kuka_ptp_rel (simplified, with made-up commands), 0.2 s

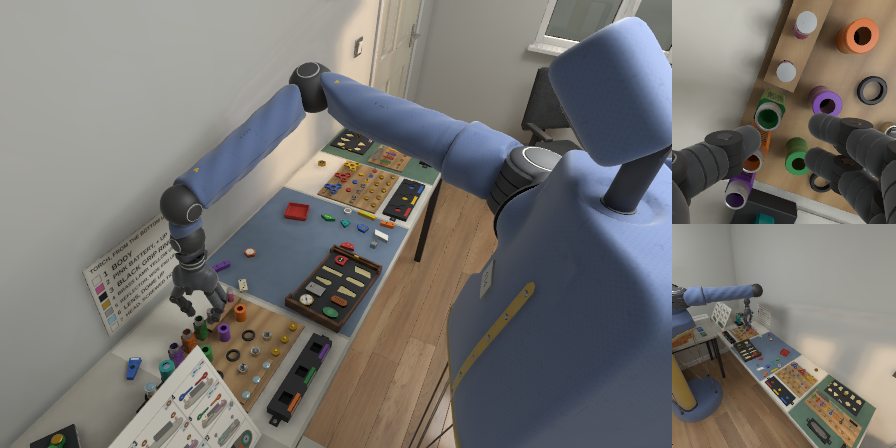R joints 94 35 -114 98 -68 0 -30, 773 -208 948, 0 0 -100, -100 -3 0, 35, tips 0 -30 177, 15 28 178, -15 28 179. Torso joints 844. Base. Camera 383 504 1901, 6 -77 -63, -99 -14 7

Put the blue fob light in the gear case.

PTP_REL {A1 0.13, A2 -5.21, A3 0.02, A4 -6.98, A5 -0.02, A6 2.93, A7 -6.25}
GRIP(34.9)
SET_torso({t1 -4.7})
